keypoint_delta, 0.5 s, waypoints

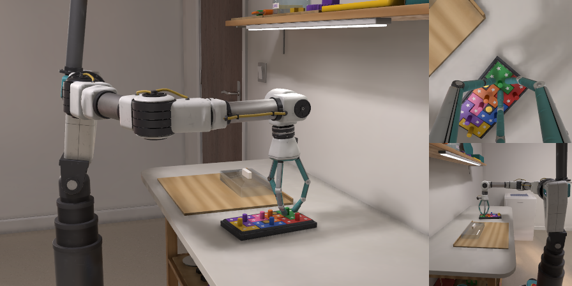R 195 467 1418, 7 100 3, 56 -1 -83, 25, tips 0 -20 199, 16 9 199, -17 9 199. Camera 506, 0 19 98, 100 1 0

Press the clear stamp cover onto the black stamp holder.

R434473593581492485603456503t500498501i502502500m498502500
